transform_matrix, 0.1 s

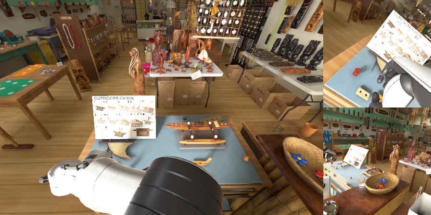R 195 607 77, 1 -1 -100, 92 40 1, 16, tips 24 40 155, 24 93 156, 9 61 105, -14 57 94, -30 56 85. Base. Camera 19 192 757, 72 30 -62, 38 -92 0
matrix: -0.396 0.918 0.012 0.195 0.918 0.396 -0.009 0.607 -0.013 0.008 -1.000 0.077; gripper: 0.016; thumb: 0.024 0.040 0.155; index: 0.024 0.093 0.156; middle: 0.009 0.061 0.105; ring: -0.014 0.057 0.094; little: -0.030 0.056 0.085
base: 0.000 0.000 0.000

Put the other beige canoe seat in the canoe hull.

matrix: -0.399 0.917 0.006 0.183 0.917 0.399 -0.002 0.617 -0.004 0.004 -1.000 0.050; middle: 0.009 0.062 0.105; little: -0.029 0.056 0.085
